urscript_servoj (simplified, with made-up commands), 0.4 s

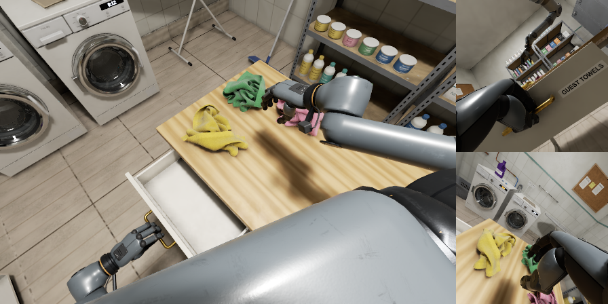R joints -37 77 2 140 26 -33 44, 441 -301 1004, 21 6 -98, 94 25 22, 40, tips 17 19 124, 26 75 125, 6 75 125, -15 75 121. L joints 6 50 -79 70 16 60 8, 309 147 718, 26 -70 -67, -25 62 -74, 1, tips 16 -39 123, 24 -56 124, 6 -56 124, -14 -58 121. Torso joints 746. Base. Head -22 60. Camera 114 -26 1483, 46 -19 -87, -37 -93 0
right: servoj([-0.6389, 1.3358, 0.0374, 2.4391, 0.4522, -0.5798, 0.7724])
right: rq_move(149)
right: set_thumb([0.017, 0.019, 0.124])
right: set_index([0.026, 0.075, 0.125])
right: set_middle([0.006, 0.075, 0.125])
right: set_ring([-0.015, 0.075, 0.121])
left: servoj([0.1006, 0.8655, -1.3804, 1.2285, 0.2742, 1.0503, 0.1454])
left: rq_move(253)
left: set_thumb([0.016, -0.039, 0.123])
left: set_index([0.024, -0.056, 0.124])
left: set_middle([0.006, -0.056, 0.124])
left: set_ring([-0.014, -0.058, 0.121])
set_torso([0.746])
set_base([0.000, 0.000, 0.0000])
set_head([-0.3835, 1.0477])

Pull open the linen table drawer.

right: servoj([-0.6436, 1.3326, 0.0398, 2.4431, 0.4477, -0.5815, 0.7723])
right: set_thumb([0.017, 0.018, 0.124])
left: servoj([0.0799, 0.9078, -1.3803, 1.2180, 0.2693, 1.1087, 0.1495])
left: rq_move(254)
left: set_thumb([0.021, -0.066, 0.110])
left: set_index([0.023, -0.041, 0.118])
left: set_middle([0.006, -0.048, 0.121])
left: set_ring([-0.014, -0.053, 0.119])
